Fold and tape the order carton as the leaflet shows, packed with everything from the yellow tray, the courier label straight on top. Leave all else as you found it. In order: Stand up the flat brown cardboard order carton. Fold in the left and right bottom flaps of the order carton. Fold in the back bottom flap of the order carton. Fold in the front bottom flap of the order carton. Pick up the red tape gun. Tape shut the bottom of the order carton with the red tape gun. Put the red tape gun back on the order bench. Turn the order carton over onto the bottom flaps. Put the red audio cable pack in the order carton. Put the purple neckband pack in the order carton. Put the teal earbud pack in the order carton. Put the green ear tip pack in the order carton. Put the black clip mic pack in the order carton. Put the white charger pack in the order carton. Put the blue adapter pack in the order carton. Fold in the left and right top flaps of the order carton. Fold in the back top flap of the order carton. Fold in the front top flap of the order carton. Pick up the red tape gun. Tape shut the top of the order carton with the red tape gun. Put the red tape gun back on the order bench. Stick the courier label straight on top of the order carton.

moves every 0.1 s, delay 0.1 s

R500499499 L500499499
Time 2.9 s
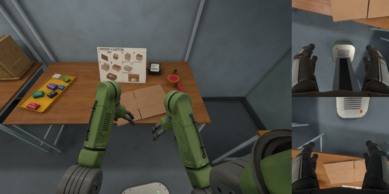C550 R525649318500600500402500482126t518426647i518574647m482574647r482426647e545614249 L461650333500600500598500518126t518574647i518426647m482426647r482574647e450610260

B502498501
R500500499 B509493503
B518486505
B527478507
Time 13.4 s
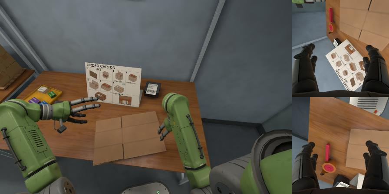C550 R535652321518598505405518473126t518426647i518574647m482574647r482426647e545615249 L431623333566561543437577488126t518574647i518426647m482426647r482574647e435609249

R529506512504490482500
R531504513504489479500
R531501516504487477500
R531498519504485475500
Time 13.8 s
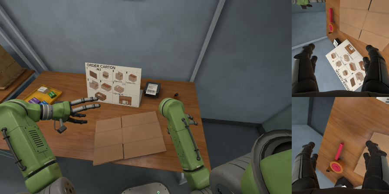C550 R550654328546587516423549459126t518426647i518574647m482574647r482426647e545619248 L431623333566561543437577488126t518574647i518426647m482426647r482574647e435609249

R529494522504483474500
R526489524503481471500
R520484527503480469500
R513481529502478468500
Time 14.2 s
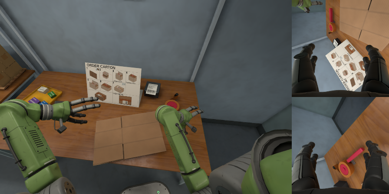C550 R561650338568565532456572447126t518426647i518574647m482574647r482426647e546621247 L431623333566561543437577488126t518574647i518426647m482426647r482574647e435609249

R505478531502476466500e503514497 Le500500501
R495477533501475465500e503515496
R483476534500473463500e503514497 Le500501501
R469478533499472461500e503512496
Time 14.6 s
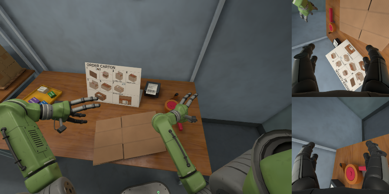C550 R561639353576528559516580442126t518426647i518574647m482574647r482426647e546626247 L431622333566561543437577488126t518574647i518426647m482426647r482574647e435608249

R456482530499470460500e504512496 Le500500500
R444489526498469459500e504513495 Le500499500
R433497521497468459500e504510496
R427505516497468460500e503510496 Le500500500
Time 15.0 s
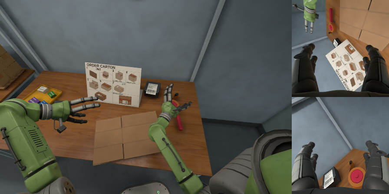C550 R540632367549492587578548461126t518426647i518574647m482574647r482426647e548631246 L431622333566561543437577488126t518574647i518426647m482426647r482574647e435609249

R428509511497469463500e502507497
R435508509497471468500e500503499
R446505509496473474500
R458497509497476479500
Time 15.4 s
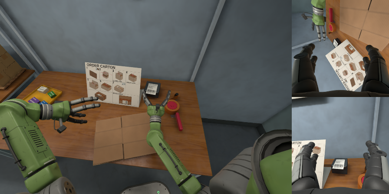C550 R509635373501483599600500499126t518426647i518574647m482574647r482426647e548634246 L431622333566561543437577488126t518574647i518426647m482426647r482574647e435609249

R467493508497478482500
R472493506496479484500
R475493503496479483500
R478489501498480481500
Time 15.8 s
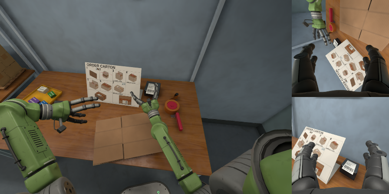C550 R494634376467493594592474531126t518426647i518574647m482574647r482426647e546632247 L431622333566561543437577488126t518574647i518426647m482426647r482574647e435609249

R482482500501481479500
R486477499505481477500
R491475498507482476500e495491514 Le500501500
R496479496507482476500e496488515 Le500502500
